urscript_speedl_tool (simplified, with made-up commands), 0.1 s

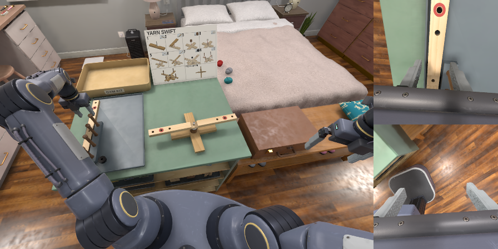R 443 440 207, 0 100 0, 93 0 -37, 110. L -511 616 499, 0 100 0, 99 0 17, 50. Base. Camera 694, 0 82 58, 100 0 0

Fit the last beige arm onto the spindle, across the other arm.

right: speedl(in_tool([0.000, 0.000, 0.000, 0.00, 0.00, 0.00]), a=5)
right: rq_move(0)
left: speedl(in_tool([-0.006, -0.001, 0.064, 0.00, 0.00, 0.00]), a=5)
left: rq_move(139)
set_base([0.000, 0.000, 0.00])
